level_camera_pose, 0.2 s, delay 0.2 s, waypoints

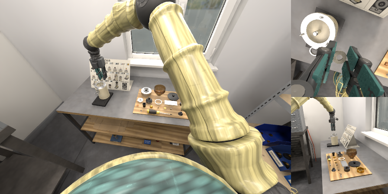R -333 417 653, 0 100 0, 100 0 -9, 23. Camera 666, 0 70 71, 100 0 0
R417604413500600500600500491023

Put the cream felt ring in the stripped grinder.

R406605418499600501599501486019
